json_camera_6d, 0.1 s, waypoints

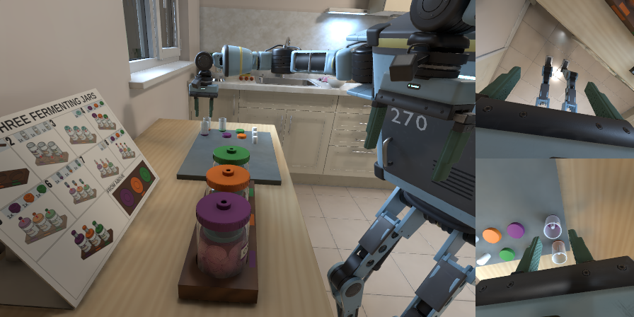R -141 -186 1085, -6 91 41, -100 -6 0, 46. L 260 -5 411, -5 91 41, -37 -40 84, 110. Base. Camera 396, 5 -91 -41
{"right": {"position": [-0.141, -0.186, 1.085], "rotation": [-0.020, 0.405, -0.914, -0.998, -0.059, -0.004], "gripper": 0.046}, "left": {"position": [0.260, -0.005, 0.411], "rotation": [-0.927, 0.110, -0.359, -0.372, -0.402, 0.837], "gripper": 0.110}, "base": [0.000, 0.000, 0.000]}

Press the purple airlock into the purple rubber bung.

{"right": {"position": [-0.141, -0.146, 1.099], "rotation": [-0.030, 0.402, -0.915, -0.998, -0.058, 0.007], "gripper": 0.046}, "left": {"position": [0.259, -0.006, 0.410], "rotation": [-0.926, 0.115, -0.361, -0.376, -0.399, 0.837], "gripper": 0.110}, "base": [-0.001, 0.000, 0.000]}
